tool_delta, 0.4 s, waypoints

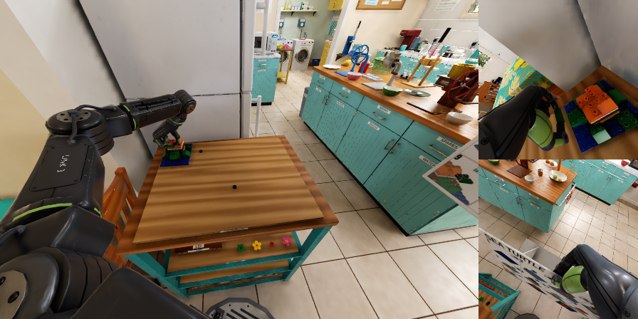R 643 69 131, -35 91 22, 93 32 18, 0, tips 15 40 124, 18 53 125, 4 53 125, -13 52 121, -27 51 109. L -300 415 550, 0 100 -3, 99 0 11, 16, tips 17 -25 107, 18 -67 108, 7 -45 62, -10 -42 56, -22 -42 51. Base. Head 24 41. Camera 1359, 0 66 75, 100 0 0

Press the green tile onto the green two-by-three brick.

R500500499500500500501t505520492i501485493m500497499r500499499 L500498503500500500485t500496498i501505498m500500500r500501501l500500500 B500500500
